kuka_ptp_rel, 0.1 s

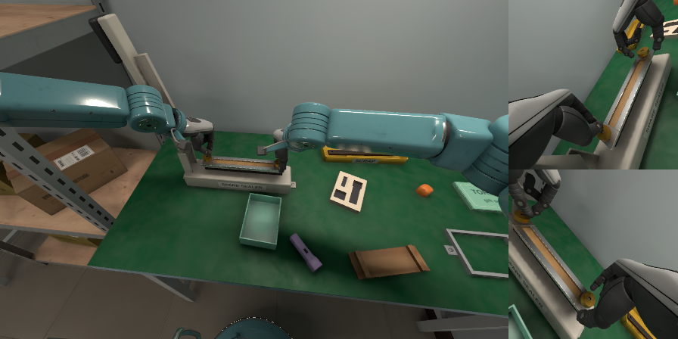R joints 93 25 -94 102 48 -73 76, 549 -49 108, 0 1 -100, 99 14 0, 27, tips 15 18 124, 15 76 126, 6 44 74. L joints 115 42 -122 103 69 -36 45, 567 167 117, 2 0 -100, -88 47 -2, 0, tips 23 -49 119, 16 -53 125, 7 -45 63. Torso joints 280. Base. Camera 158 4 513, 66 3 -75, 5 -100 0

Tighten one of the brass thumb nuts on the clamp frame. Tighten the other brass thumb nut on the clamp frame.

R: PTP_REL {A1 -0.02, A2 0.01, A3 -0.01, A4 -0.04, A5 0.00, A6 0.05, A7 -0.03}
R: GRIP(26.8)
L: PTP_REL {A1 0.00, A2 -0.08, A3 0.02, A4 -0.11, A5 0.12, A6 0.00, A7 -0.09}
L: SET_thumb({thumb_x -0.5, thumb_y 7.6, thumb_z 2.3})
L: SET_index({index_x -1.5, index_y -7.6, index_z 3.6})
L: SET_middle({middle_x 0.0, middle_y -0.5, middle_z -1.8})
